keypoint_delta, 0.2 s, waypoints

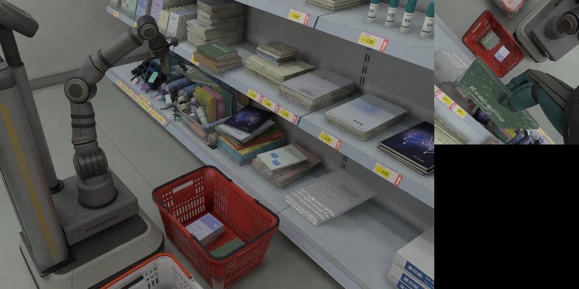R -120 584 1340, 72 44 54, -35 90 -26, 5, tips 14 34 103, 17 51 105, 3 51 105. Base. Camera 1378, 0 56 83, 100 0 0

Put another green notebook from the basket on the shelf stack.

R499500500502503497505495499t500518491i500490497m501494497 B500506499
